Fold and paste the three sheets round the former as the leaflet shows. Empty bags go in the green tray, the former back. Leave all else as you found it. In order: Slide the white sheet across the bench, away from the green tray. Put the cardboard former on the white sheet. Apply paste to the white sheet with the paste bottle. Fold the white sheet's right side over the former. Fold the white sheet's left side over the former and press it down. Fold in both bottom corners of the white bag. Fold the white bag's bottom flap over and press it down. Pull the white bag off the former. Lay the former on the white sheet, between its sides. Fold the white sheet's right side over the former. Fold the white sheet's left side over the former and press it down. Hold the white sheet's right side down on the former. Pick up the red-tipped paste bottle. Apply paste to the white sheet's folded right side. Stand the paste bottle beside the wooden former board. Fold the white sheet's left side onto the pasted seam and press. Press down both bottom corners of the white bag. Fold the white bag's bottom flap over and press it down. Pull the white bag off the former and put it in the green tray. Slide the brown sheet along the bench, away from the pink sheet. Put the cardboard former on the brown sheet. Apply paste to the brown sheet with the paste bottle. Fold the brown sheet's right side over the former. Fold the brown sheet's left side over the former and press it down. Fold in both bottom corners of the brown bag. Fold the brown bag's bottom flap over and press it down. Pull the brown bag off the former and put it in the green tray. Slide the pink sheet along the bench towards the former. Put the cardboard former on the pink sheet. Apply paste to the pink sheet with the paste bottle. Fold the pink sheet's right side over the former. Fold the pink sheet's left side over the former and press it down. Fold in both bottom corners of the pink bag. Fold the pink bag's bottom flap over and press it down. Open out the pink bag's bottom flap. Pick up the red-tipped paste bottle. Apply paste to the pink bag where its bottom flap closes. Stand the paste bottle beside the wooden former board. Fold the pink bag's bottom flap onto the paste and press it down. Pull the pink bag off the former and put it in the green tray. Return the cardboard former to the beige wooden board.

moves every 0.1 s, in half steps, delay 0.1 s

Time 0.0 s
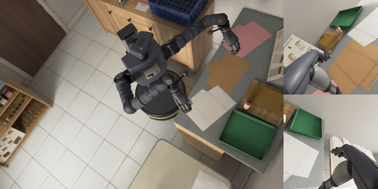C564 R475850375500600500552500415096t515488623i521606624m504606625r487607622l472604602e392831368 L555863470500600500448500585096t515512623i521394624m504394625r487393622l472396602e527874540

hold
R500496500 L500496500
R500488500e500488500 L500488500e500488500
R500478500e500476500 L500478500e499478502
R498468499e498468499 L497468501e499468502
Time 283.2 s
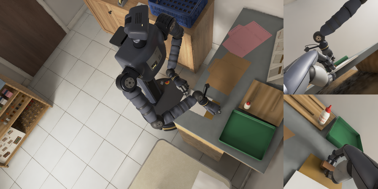C564 R524906376504600497585495448015t515530624i524560625m506560625r490543556l478542550e431852347 L476909412548549427472587541006t515464623i524444625m506442625r490458556l478459551e472867522

R517500506 L484500532
R521498511500502500500 L479500541
R525498513e525494513 L478500545502502501500
R526500511e525492513 L478502549
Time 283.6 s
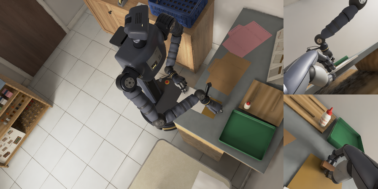C564 R527906377504600497585495447015t515530624i524560625m506560625r490543556l478542550e434852350 L473909419547549427473587541006t515464623i524444624m506442625r490457556l478459551e472865526

R526500511500502500500 L478502549
R523500512 L476502548502502501500
R524498510501502498500 L477500546
R526498511 L478502549
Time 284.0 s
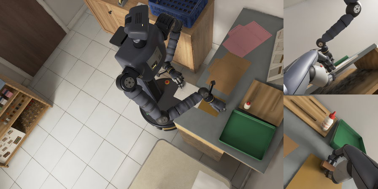C564 R533907380504600497584495446015t515530624i524560625m506560625r490543556l478542550e440851353 L467909430546549426474587542006t515464623i524444624m506442625r490457556l478459551e471862532

R526500511498502499500 L478502549502502501500
R525500513 L478502549
R523500512500502500500 L478502549
R524498510 L478502549502502501500
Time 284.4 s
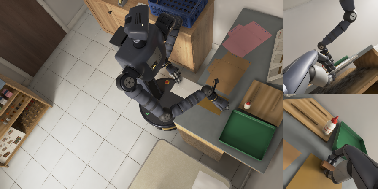C564 R539906382504600497583495445015t515530624i524560625m506560625r490543556l478542550e446850359 L462909442545549426474587542006t515464623i524444624m506442625r490457556l478459551e471857539

R524498510500502500500 L479502546
R521500508 L484502541
R516500508 L486502533
L491500518
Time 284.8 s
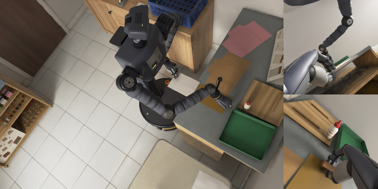C564 R543906384504600497583495444015t515530624i524560625m506560625r490543556l478542550e449849362 L458909451545549425475587542006t515464623i524444624m506442625r490457556l478459551e470855542

hold
R499500497
hold
R500496500
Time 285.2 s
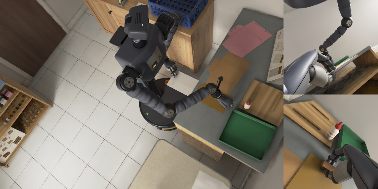C564 R544906385504600497583495444015t515530624i524560625m506560625r490543556l478542550e450849363 L456909453545549425475587542006t515464623i524444624m506442625r490457556l478459551e470854543

R503482499502502501500
R502464496503502504500
R495452488504500506500e504480475 L504500497
R487450478504498506500e496480462 L507500495
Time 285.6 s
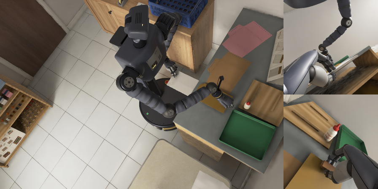C564 R545902385503600498582496443015t515530624i524560625m506560625r490543556l478542550e450848362 L457909453545549425475587542006t515464623i524444624m506442625r490457556l478459551e470854543

R474458458t501518494 L513496491
R460472442 L518494487
R452480431502500501500 L521492484
R448486425 L521488484500500500500
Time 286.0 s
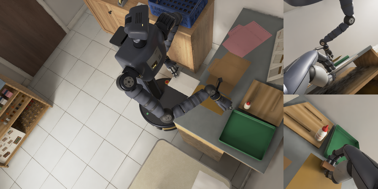C564 R539893376501600499583499444015t515530624i524560625m506560625r490543556l478542550e446846352 L459909451545549425475587542005t515464623i523444624m506442625r490457556l478459551e472854543

R445488423e441490439 L519480485
R444488425e437486442 L517472488500500500500
R441490426e435486447 L516464490498500499500
R437494430e430488452 L514458489496500498500
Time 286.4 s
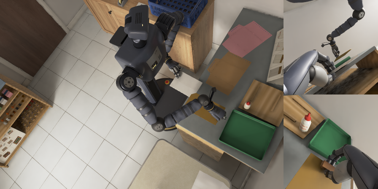C564 R526890357501600500583500444015t515530624i524560625m506560625r490543556l478542550e428843336 L464903448545549425475587542003t515463623i523444624m506444625r490457556l478459551e475851544

R434494431e427486454 L516452490496500498500
R433496433e424482460 L517450488495500497500
R432496435e424478464 L517446488493500496500
R432498435e425474467 L517442488493500496500t501488496
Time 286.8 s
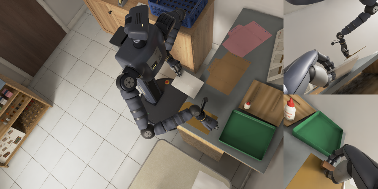C564 R513889344501600500583500444015t515530624i524560625m506560625r490543556l478542550e416841329 L467894446545546424476589540002t515461622i524444624m506445625r490457556l478459551e478849546

R430498434 L516448490493500496500
R433496433 L513460491493500496500
R432496435 L507478495
R436496436
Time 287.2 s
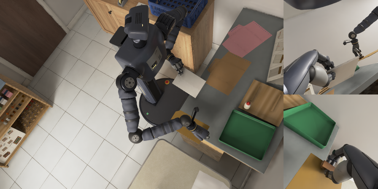C564 R496888327500600500583500444015t515530624i524560625m506560625r490543556l478542550e394833321 L471882443546541421479591535001t515460622i524444624m506444625r490457556l478459551e482845548

R444498447
R456498458
R476500477
R493500492
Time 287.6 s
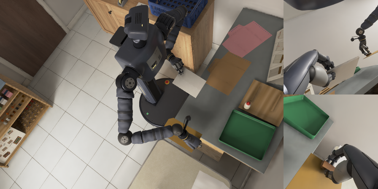C564 R485888317500600500583500444015t515530624i524560625m506560625r490543556l478542550e385828319 L471882443547540421479591535001t515460622i524444624m506444625r490457556l478459551e482845548

hold
hold
hold
Lt501490497i498508497
L497498501
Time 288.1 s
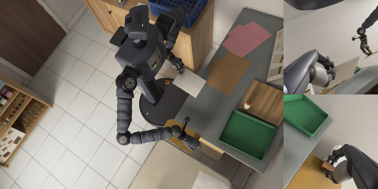C564 R484888316500600500583500444015t515530624i524560625m506560625r490543556l478542550e384827319 L471882443547540421479591534001t515460622i524444624m506444625r490457556l478459551e482845548

hold
hold
hold
L513498473
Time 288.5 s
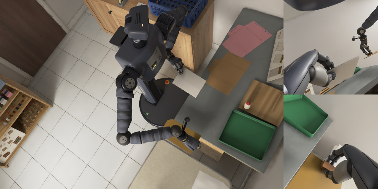C564 R484888316500600500583500444015t515530624i524560625m506560625r490543556l478542550e384827319 L471882443547540421479591534001t515461623i523444624m506445625r490457556l478459551e482845548

L528494445500496500500
L539490423500494500500
L543490410500494500500
L548490405500494500500
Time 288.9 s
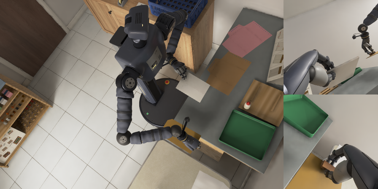C564 R484888316500600500583500444015t515530624i524560625m506560625r490543556l478542550e384827319 L479880427550540423478592533001t515461623i523444624m506445625r490457556l478459551e481853540

L548490403502494501500
L548488403501494498500
L548488403500494500500
L547488403500492500500
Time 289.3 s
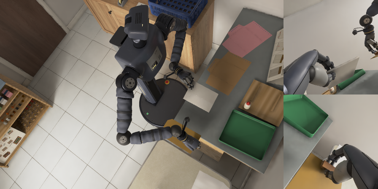C564 R484888316500600500583500444015t515530624i524560625m506560625r490543556l478542550e384827319 L490878406553540426476592532001t515461623i523444624m506445625r490457556l478459551e480864526

L547490403500492500500
L548490403500494500500
L548490403502494501500
L548490403502494501500
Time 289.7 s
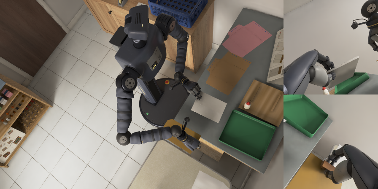C564 R484888316500600500583500444015t515530624i524560625m506560625r490543556l478542550e384827319 L501876384557540429474591531001t515461623i523444624m506445625r490457556l478459551e480871506

L548488403500494500500
L551490407500494500500
L555494413502494501500
L564498427504494502500
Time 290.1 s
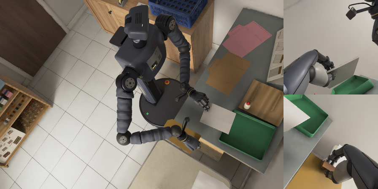C564 R484888316500600500583500444015t515530624i524560625m506560625r490543556l478542550e384827319 L513874364560541431473591530001t515461623i523444624m506445625r490457556l478459551e482873485

L573502440504496502500
L581506454504500504500
L589508462506500505500
L589510464506500505500
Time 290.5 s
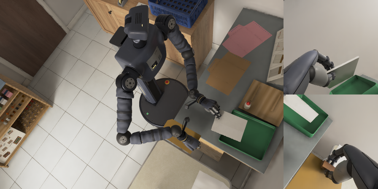C564 R484888316500600500583500444015t515530624i524560625m506560625r490543556l478542550e384827319 L528874354560544433470590532001t515461623i523444624m506445625r490457556l478459551e487870475

L589510466504500504500
L583512468506500505500
Rt501519494i499493498 L575516471508500506500
L555528476513500511500
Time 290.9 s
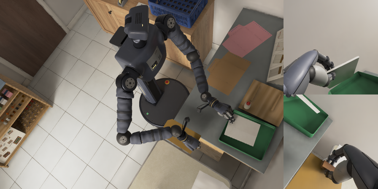C564 R484888316500600500583500444015t515530624i524560625m506560625r490543556l478542550e384827319 L547877346558549435467587536001t515461623i523444624m506445625r490457556l478459551e496864465

L534540486517500515500
L516548495519500516500
L505548498519500516500t500492498i499506498m500506498
L501548498519500516500t500497499i500502499m500502499
